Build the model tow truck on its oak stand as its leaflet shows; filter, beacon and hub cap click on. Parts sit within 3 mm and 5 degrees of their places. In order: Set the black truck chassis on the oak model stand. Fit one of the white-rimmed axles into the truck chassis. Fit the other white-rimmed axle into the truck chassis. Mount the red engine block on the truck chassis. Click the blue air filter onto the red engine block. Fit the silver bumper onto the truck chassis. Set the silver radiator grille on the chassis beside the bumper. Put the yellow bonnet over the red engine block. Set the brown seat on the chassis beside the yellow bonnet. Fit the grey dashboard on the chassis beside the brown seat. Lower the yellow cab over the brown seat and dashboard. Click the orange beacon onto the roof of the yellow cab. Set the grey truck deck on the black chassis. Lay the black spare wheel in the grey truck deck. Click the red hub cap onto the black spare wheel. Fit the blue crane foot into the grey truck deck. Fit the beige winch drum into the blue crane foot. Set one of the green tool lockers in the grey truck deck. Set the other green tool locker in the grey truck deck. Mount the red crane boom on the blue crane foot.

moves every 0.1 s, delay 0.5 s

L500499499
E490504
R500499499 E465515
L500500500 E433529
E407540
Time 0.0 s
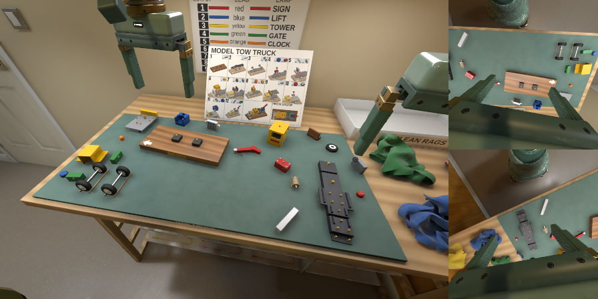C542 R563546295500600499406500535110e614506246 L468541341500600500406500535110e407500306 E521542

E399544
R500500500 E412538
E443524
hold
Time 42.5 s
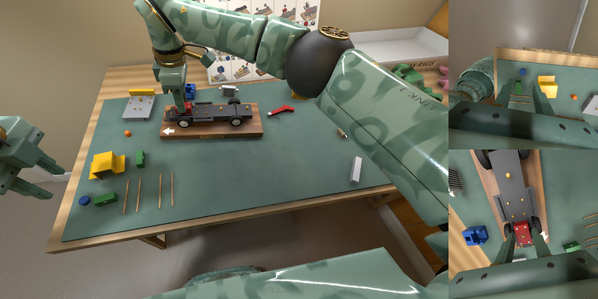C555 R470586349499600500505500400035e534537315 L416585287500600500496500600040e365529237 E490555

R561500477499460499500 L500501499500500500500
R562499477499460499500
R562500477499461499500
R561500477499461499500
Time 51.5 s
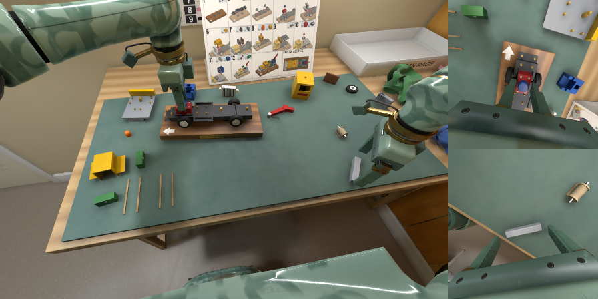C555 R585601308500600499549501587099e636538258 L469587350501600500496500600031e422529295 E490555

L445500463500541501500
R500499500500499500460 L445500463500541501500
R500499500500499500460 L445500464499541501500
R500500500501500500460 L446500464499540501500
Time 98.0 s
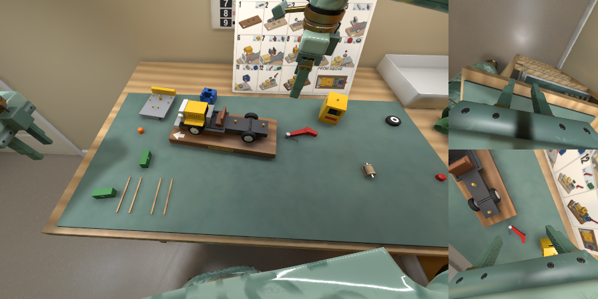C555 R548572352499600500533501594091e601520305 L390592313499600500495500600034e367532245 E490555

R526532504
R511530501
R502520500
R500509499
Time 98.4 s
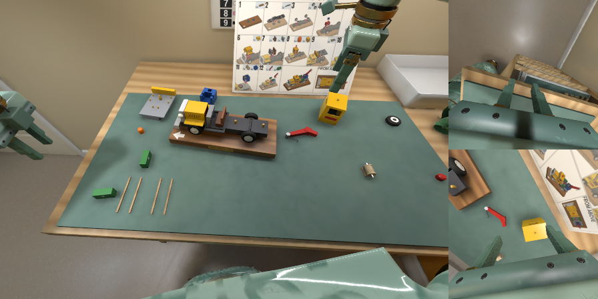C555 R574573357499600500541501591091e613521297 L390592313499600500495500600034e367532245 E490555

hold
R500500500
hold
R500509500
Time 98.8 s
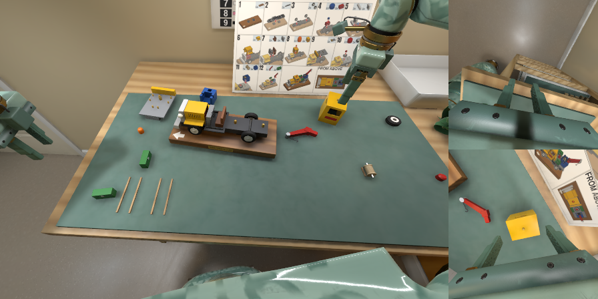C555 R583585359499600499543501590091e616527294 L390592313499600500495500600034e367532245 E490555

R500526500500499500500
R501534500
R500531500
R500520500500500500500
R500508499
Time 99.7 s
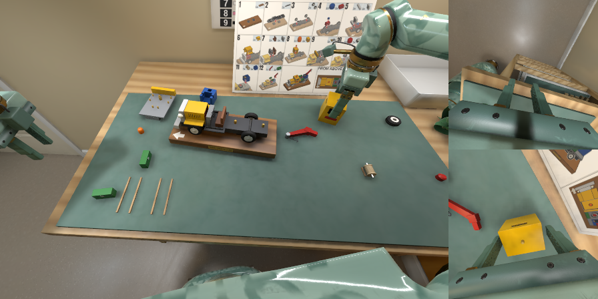C555 R583598359499600499542501591091e616533296 L390592313499600500495500600034e367532245 E490555

R500499500500500500460
R500500500500500500460
R500500499500500500490
R500500499500500500490
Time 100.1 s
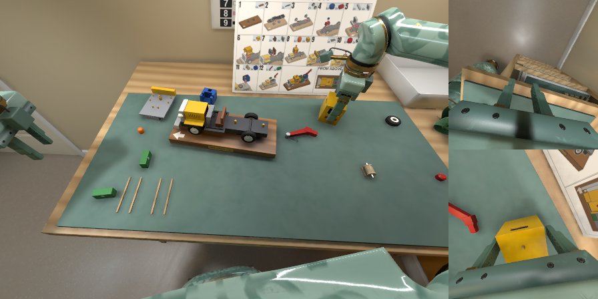C555 R583600359500600499542501591091e616533296 L390592313499600500495500600034e367532245 E490555

R500500500500500500490
hold
hold
hold
hold
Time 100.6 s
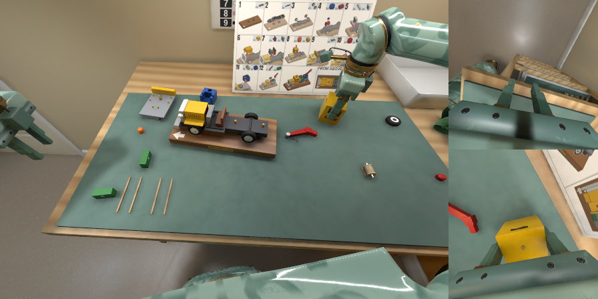C555 R583600359500600499542501591072e616533296 L390592313499600500495500600034e367532245 E490555

R501500499
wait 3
R496486499500503500500
R490472498500508500500
R479464496500519500500
R470465493500528500500
R465471493500532499500
R464478492500533500500
R463483492500534500500
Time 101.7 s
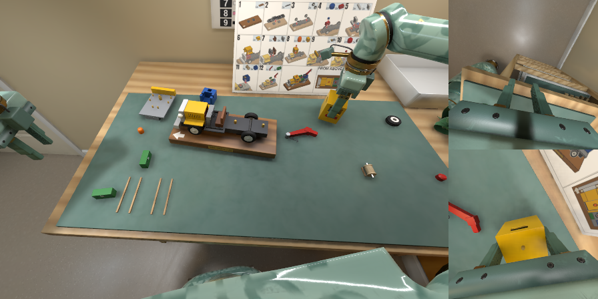C555 R582597359499600499545501589072e616533296 L390592313499600500495500600034e367532245 E490555

R463487492500534500500
R463490492500534500500
R464491492500534500500
R464492492500534500500
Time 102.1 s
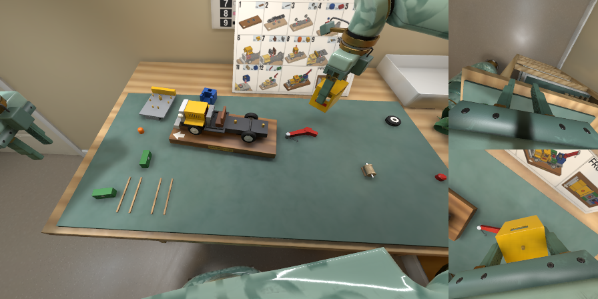C555 R570583356500600500577500564072e613528298 L390592313499600500495500600034e367532245 E490555

R464494492500534500500
R464495492500534500500
R464494492500534500500
R464495492501534500500
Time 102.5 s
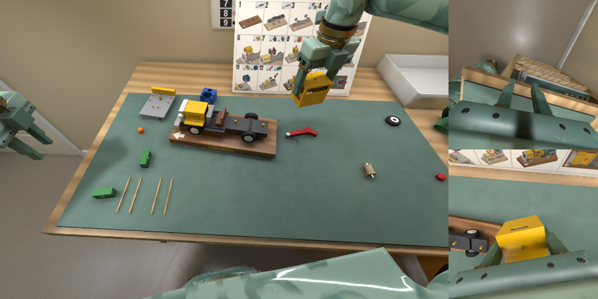C555 R554578353501600500598499519072e607526303 L390592313499600500495500600034e367532245 E490555

R464496492501534500500
R463497492500534501500
R463497491500534501500
R464498492501533500500
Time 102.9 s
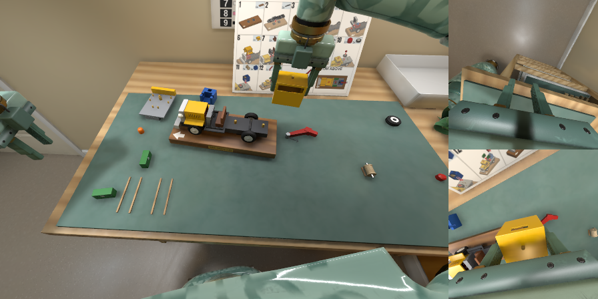C555 R539576350501600499595499469072e599527308 L390592313499600500495500600034e367532245 E490555

R465498492500533500500
R464498492500534500500
R464498491501534500500
R466499492501532500500
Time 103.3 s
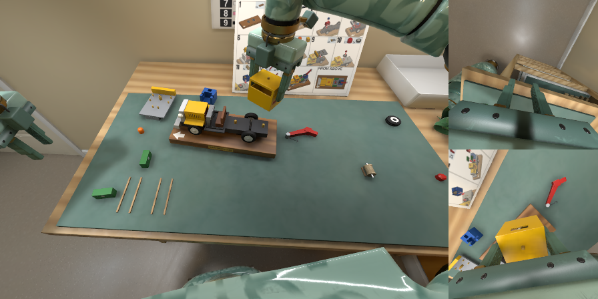C555 R523574346501600499568499427072e589528314 L390592313499600500495500600034e367532245 E490555

R470499493501529500500
R477500494500522500500
R484500496500515500500
R492499498500508500500
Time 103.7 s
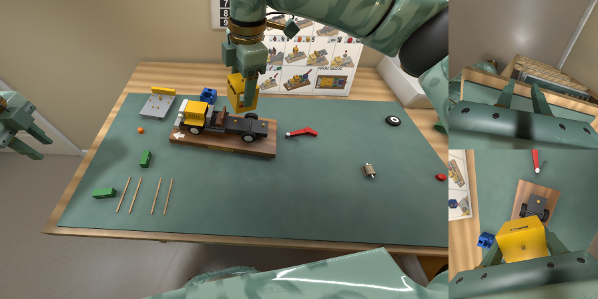C555 R508574343501600499524499403072e576530318 L390592313499600500495500600034e367532245 E490555

R497499499
hold
hold
hold
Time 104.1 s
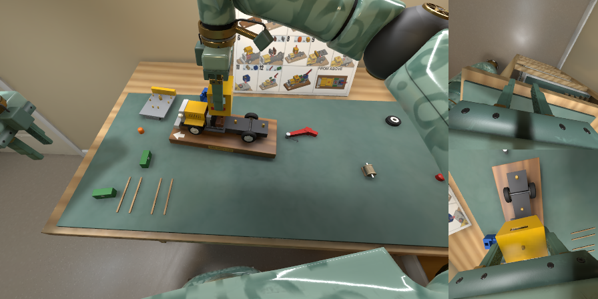C555 R496574340502600499487500401072e564532319 L390592313499600500495500600034e367532245 E490555

R499501499500500501500
R498503499
R499505499501500501500
R500505499
R500505499
R499504500
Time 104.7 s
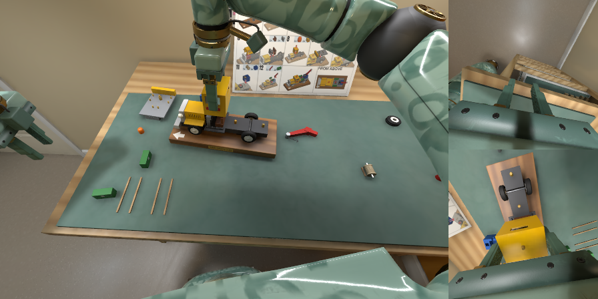C555 R495574340502600499482500402072e562533319 L390592313499600500495500600034e367532245 E490555

R499504500
R499505500
R500505499
R500505499
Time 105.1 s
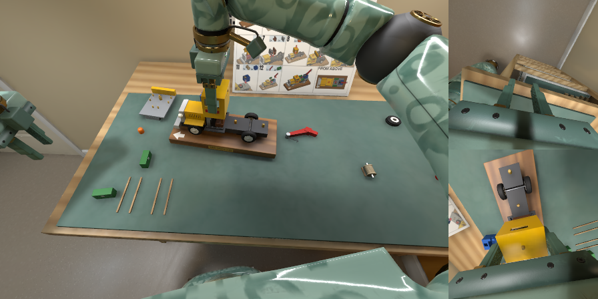C555 R494576340500600500482500402072e562535320 L390592313499600500495500600034e367532245 E490555

R501505500
R501505500
R501505499
R500505499
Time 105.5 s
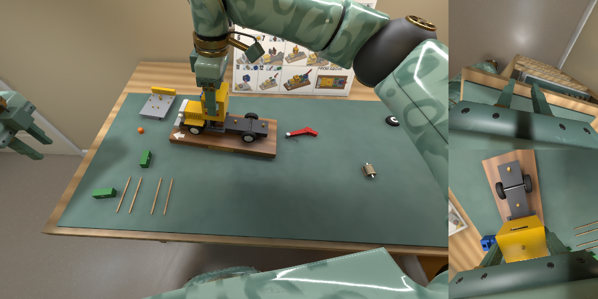C555 R494578340500600500482500402072e562536320 L390592313499600500495500600034e367532245 E490555

R500504499
R500505499
R501505499
R501505499
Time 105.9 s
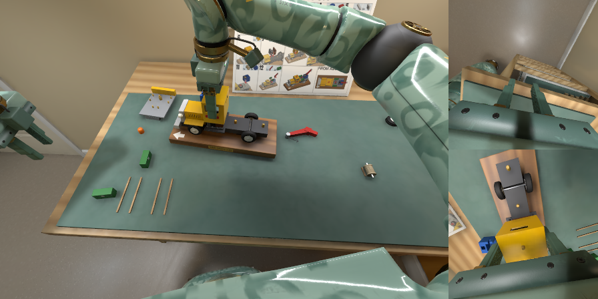C555 R494580340500600500482500402072e562538320 L390592313499600500495500600034e367532245 E490555

R500505500
R500505500
R500504499
R500504499
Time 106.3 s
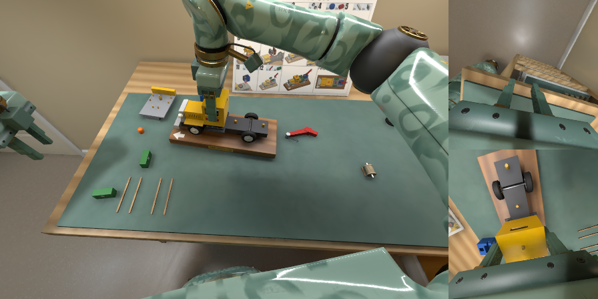C555 R494583340500600500482500402072e562539320 L390592313499600500495500600034e367532245 E490555

R500503499
hold
hold
hold
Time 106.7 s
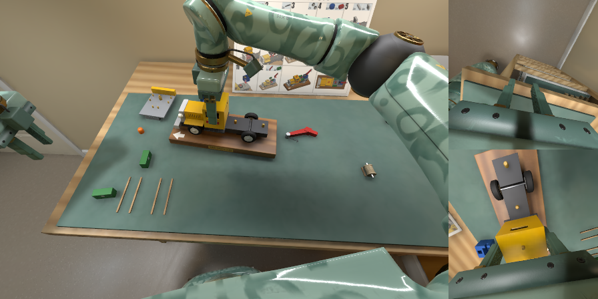C555 R494585340500600500482500402072e563541319 L390592313499600500495500600034e367532245 E490555

hold
hold
hold
R500498498
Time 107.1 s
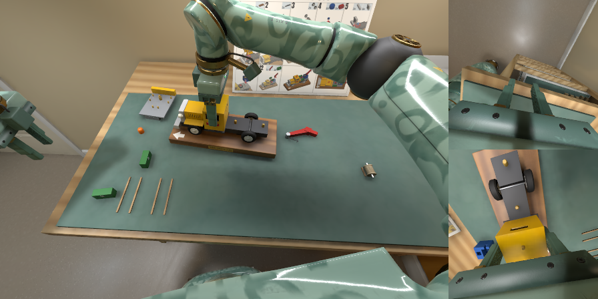C555 R494586340500600500482500402072e563542319 L390592313499600500495500600034e367532245 E490555

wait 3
R500499499499500500514
R500499499499500500510
hold
hold
R501492499 L506500503500501500500
R501479499 L516500509500503499500
R502463500500499500500 L529499517500504499500
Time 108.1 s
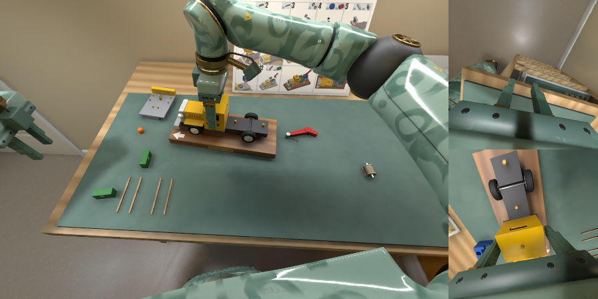C555 R494586340500600500482500402086e562542319 L390592313499600500495500600034e367532245 E490555

R503449501500497500500 L540499523500505500500
R511447504500488500500 L545500527500506500500
R522455506500475500500 L547501528501507500500
R530471509500466500476 L547502528501507500500
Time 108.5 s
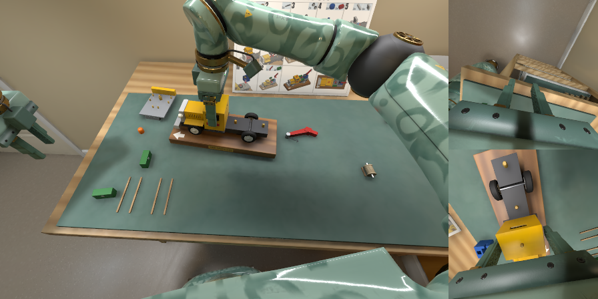C555 R494584340500600500482500402082e563541319 L392592314499600500496500600034e367532246 E490555

R534486510500463500500 L547503528500507500500
R535496511500461500500 L545506527500506500500e532500535
R535499510500460500500 L542509525501506500500
R535499510500461500500 L533511520501505499500
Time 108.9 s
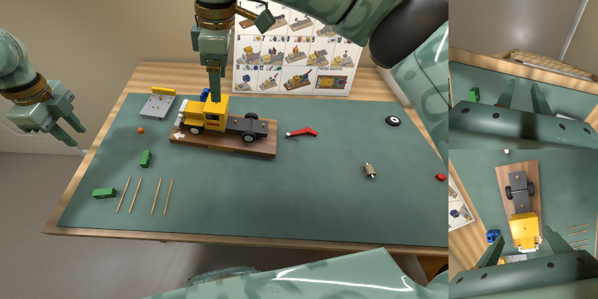C555 R497564341500600500495500400082e563528319 L408592325500600499504501600034e374532259 E490555

R535499510500461500500 L522514513501503499500
R534499510500460500500 L511511507
R534499509500460500500 L504505502
R535499510500461500500
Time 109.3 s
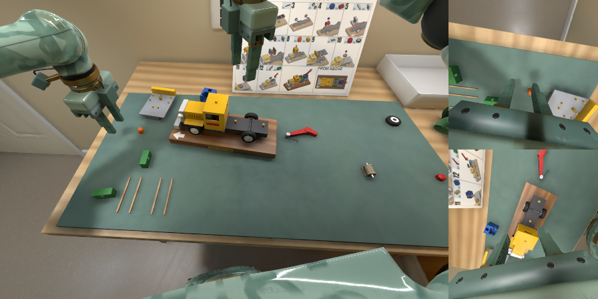C555 R511559345500600500549500413058e574520316 L427594336499600499514501599034e386532275 E490555

R536499510500461499500
R535500510500461499500
R535500510501460500500
R535500510500460500500
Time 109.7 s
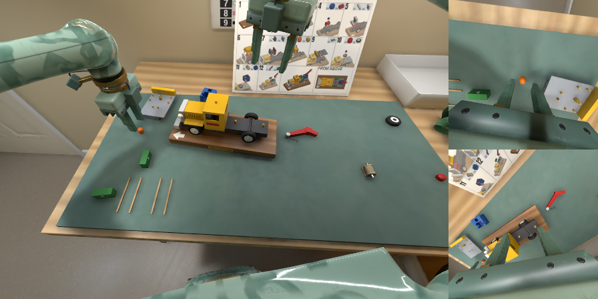C555 R526559350499600499589500454058e585517313 L436599342500600499518501598034e395535283 E490555

R535500510500460500500
R535502511500461500500
R535504510501461500500
R535507510501460500500
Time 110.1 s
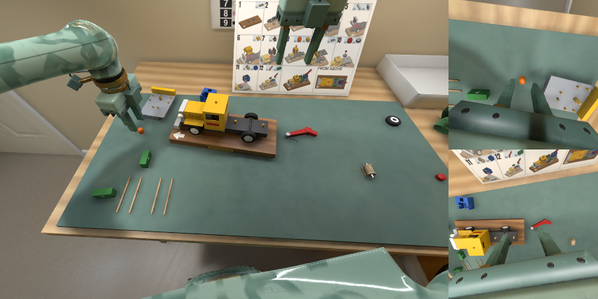C555 R541559355500600499599500510058e594515308 L436599342500600500518500598034e395535283 E490555

R535510510500460500500
R535516510500460499500
R534525510501461499500
R530536508501466500500
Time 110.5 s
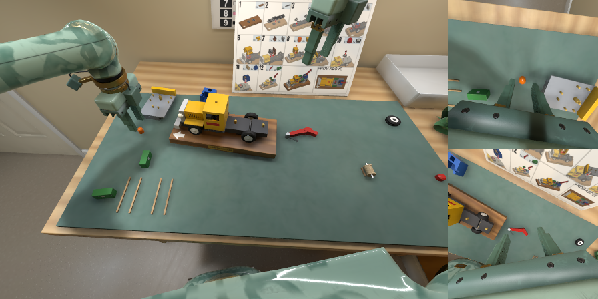C555 R556560360499600499577501563058e600514304 L436599342500600500518500598034e395535283 E490555

R523548506500474500500
R514554504500484500500
R506553502
R501545499
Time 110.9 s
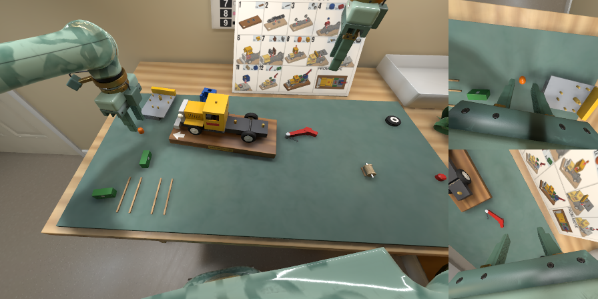C555 R570566364500600499529501596058e605515302 L436599342500600500518500598034e395535283 E490555

R500534498
R499520499501500500500
R499508500
hold
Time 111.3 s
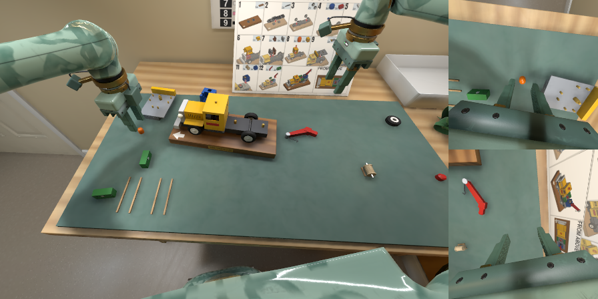C555 R579586367499600499496501600058e608524301 L436599342500600500518500598034e395535283 E490555

hold
hold
hold
L501509498
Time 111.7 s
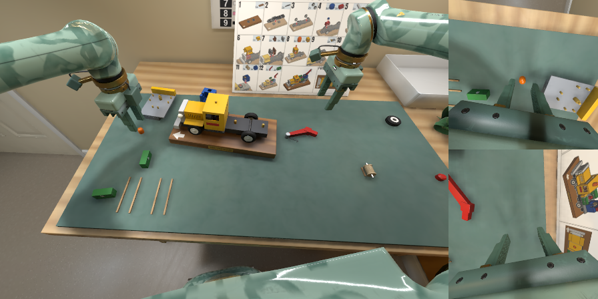C555 R579599367499600499496501600058e609531302 L436599342500600500518500598034e394535283 E490555

L502518498
L501518498
L500513499
L500507499500500500500
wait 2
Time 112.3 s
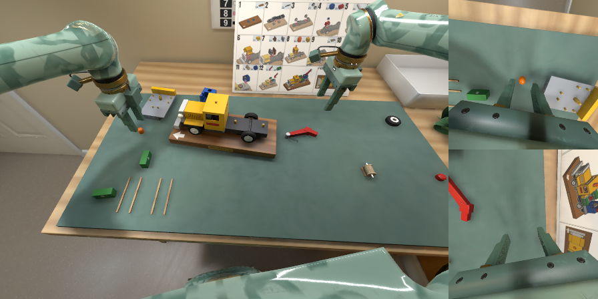C555 R579599367499600500496500600058e609531302 L436601342500600500518500598034e395536283 E490555

L500499500500500500466
hold
hold
L500499499
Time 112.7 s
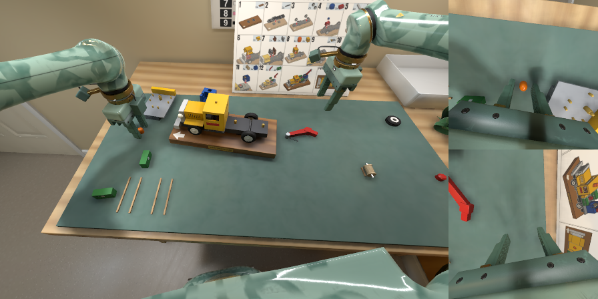C555 R579599367499600500496500600058e609531302 L436607341500600500518500598034e395540283 E490555

hold
hold
L501485499
L503469499
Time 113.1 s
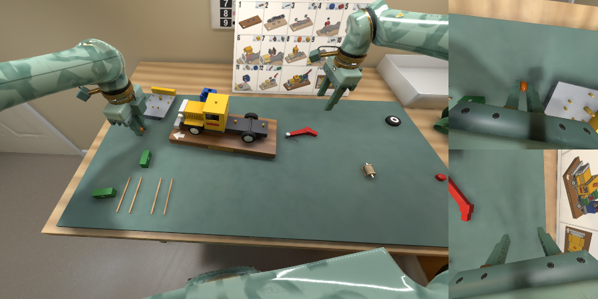C555 R579599367499600500496500600058e609531302 L436607341500600500518500598014e395540283 E490555

L510454499
L518447499
L531448499
L542455499
L552467499e535473514
L558478499
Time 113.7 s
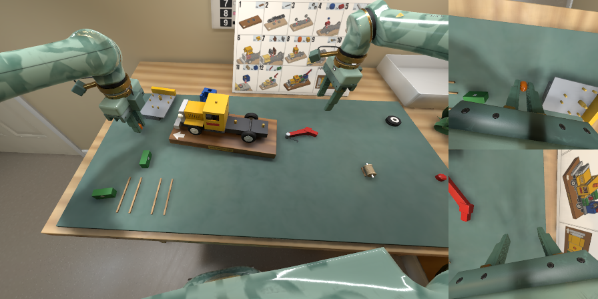C555 R579599367499600500496500600058e609531302 L437601341500600500518500598014e395536283 E490555

L561489499
L562496499
L559499498
L554499498
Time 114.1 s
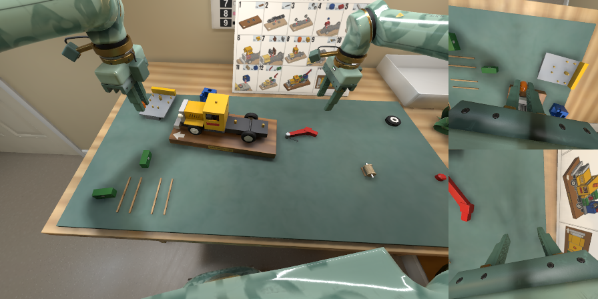C555 R579599367499600500496500600058e609531302 L449580341500600500518500598014e402524286 E490555

L542499499
L529499499
L515500499
hold
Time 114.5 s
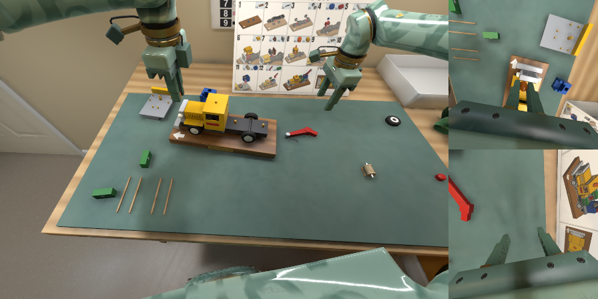C555 R579599367499600500496500600058e609531302 L474574341499600499518501598014e421518293 E490555

hold
L499499500
hold
L499501500
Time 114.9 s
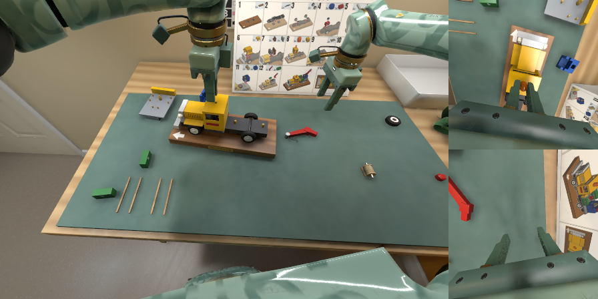C555 R579599367499600500496500600058e608531302 L492574341499600500518501598014e436518296 E490555

L499503500
L499504500
L500505499
L500505499
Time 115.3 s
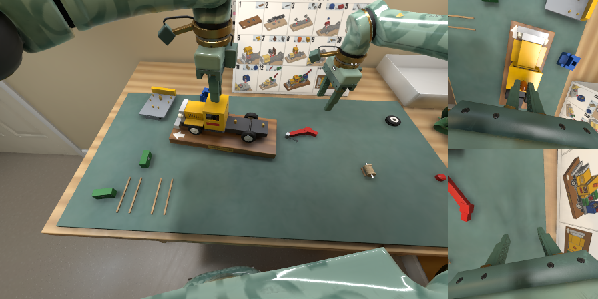C555 R579599367499600500496500600058e609531302 L494574341500600500518500598014e437518296 E490555

L500504499
L500504499
L500504499
hold
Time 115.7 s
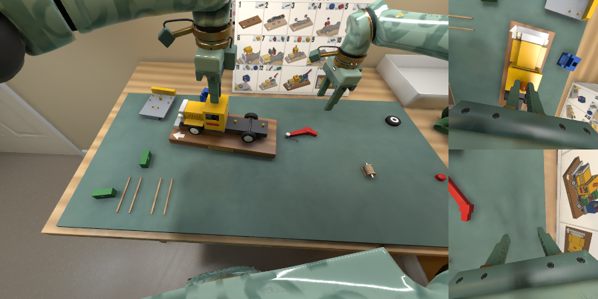C555 R579599367499600500496500600058e609531302 L493575341500600500518500598014e437519296 E490555

hold
L499499500
L499498500
hold
